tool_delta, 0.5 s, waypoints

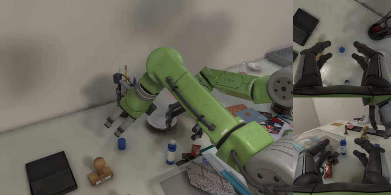R 123 477 544, -45 19 -87, -89 0 46, 62, tips 18 -39 147, 18 39 147, -18 39 147, -18 -39 147. L -58 458 543, -43 87 25, 50 0 87, 56, tips 18 36 147, 18 -36 146, -18 -36 146, -18 36 146. Camera 566, 2 56 83, 100 -3 0

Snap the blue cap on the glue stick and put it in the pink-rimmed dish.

R481501504500500500499t500500500i500500500m500500500r500500500 L491501516500500500501t500500500i500500500m500500500r500500500
